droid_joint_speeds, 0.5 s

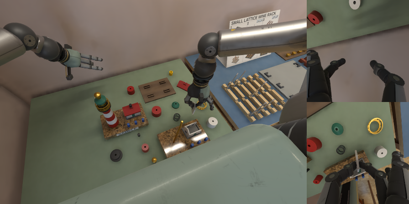R joints 102 64 -120 122 -76 -2 -102, 382 -341 949, -10 -4 -99, -36 -93 8, 0, tips 0 -10 144, 23 87 141, 0 7 146, -23 78 144. L joints 90 29 -99 74 -49 -9 21, 763 116 1031, 51 -24 -83, 39 92 -2, 61, tips 0 40 145, 23 -98 133, 0 -39 147, -23 -96 135. Torso joints 819. Base. Head -21 57. Camera 121 -26 1532, 50 -19 -84, -36 -93 0

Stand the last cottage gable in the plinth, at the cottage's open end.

[-0.09, 0.17, -0.21, 0.31, 0.06, -0.35, -0.57, 1.00, 0.000, 0.000, 0.000, 0.000, 0.000, 0.000, 0.000, 0.000, 0.000, 0.000, 0.000, 0.000, 0.00, -0.01, 0.00, -0.01, 0.00, 0.01, 0.00, 0.52, 0.000, 0.000, 0.000, 0.000, 0.000, 0.000, 0.000, 0.000, 0.000, 0.000, 0.000, 0.000, -0.001, 0.000, 0.000, 0.000, 0.00, 0.00]
